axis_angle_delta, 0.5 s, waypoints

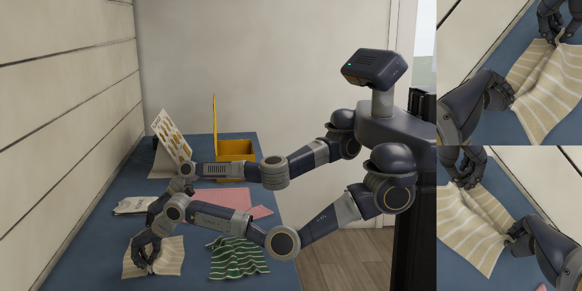R 732 -108 32, 4 2 -100, 94 33 4, 0, tips 16 45 122, 21 59 125, 4 59 124, -12 56 122, -28 57 109. L 740 80 32, 4 -2 -100, -94 35 -4, 0, tips 15 -45 122, 21 -58 125, 4 -56 124, -13 -52 121, -28 -55 109. Base. Camera 487 1208 728, 2 -96 -29, -100 -1 -4

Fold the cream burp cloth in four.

right position: 0.0 0.0 -1.5; rotation: 0.35 -0.94 -0.04 1.1; gripper: 0.0; thumb: 0.0 0.5 -0.2; index: 0.0 -0.5 -0.2; middle: 0.0 -0.1 0.0; ring: 0.0 0.0 0.0; little: 0.0 0.0 0.0
left position: -0.3 0.1 0.1; rotation: -0.02 0.07 1.00 2.0; gripper: 3.7; thumb: 0.0 2.4 0.2; index: 0.0 -1.5 0.0; middle: 0.0 -1.6 0.2; ring: 0.0 -2.1 0.0; little: -0.1 -1.7 0.0
base: 0.0 0.0 0.0
